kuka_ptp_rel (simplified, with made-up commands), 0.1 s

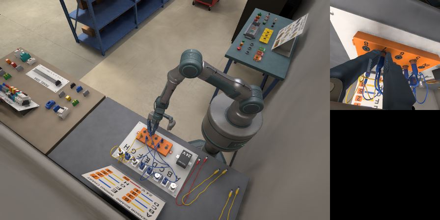R joints 115 57 110 -93 -28 28, -83 -532 61, 36 -35 -86, 72 70 1, 12. Torso joints 400. Base. Camera 493 -655 1254, -52 18 -84, 25 97 5

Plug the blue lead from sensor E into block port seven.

PTP_REL {A1 -0.03, A2 0.18, A3 -0.05, A4 0.27, A5 0.01, A6 -0.28}
GRIP(0.0)
